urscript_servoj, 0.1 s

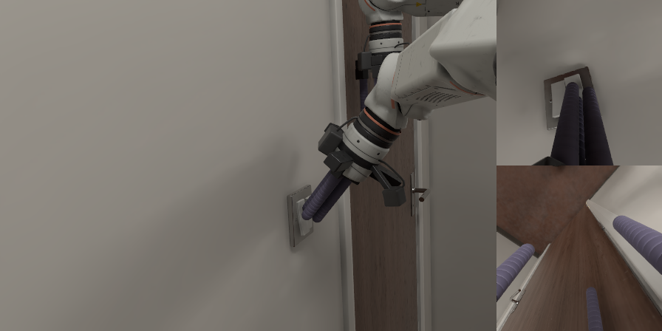R joints 158 16 16 66 19 -117 47, 617 -293 1328, 0 0 -100, 0 100 0, 116. L joints 134 24 68 100 -65 -83 92, 667 22 1205, 63 0 -77, 8 99 7, 8. Torso joints 725. Camera 382 713 1403, 49 -86 -15, -87 -49 -7
servoj([2.7589, 0.2756, 0.2778, 1.1547, 0.3340, -2.0492, 0.8209]) # right
rq_move(0) # right
servoj([2.3428, 0.4247, 1.1875, 1.7502, -1.1400, -1.4409, 1.6143]) # left
rq_move(237) # left
set_torso([0.725])

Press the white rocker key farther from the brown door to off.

servoj([2.7508, 0.2744, 0.2779, 1.1450, 0.3357, -2.0521, 0.8200]) # right
servoj([2.3323, 0.4189, 1.1847, 1.7323, -1.1605, -1.4316, 1.6103]) # left
rq_move(254) # left
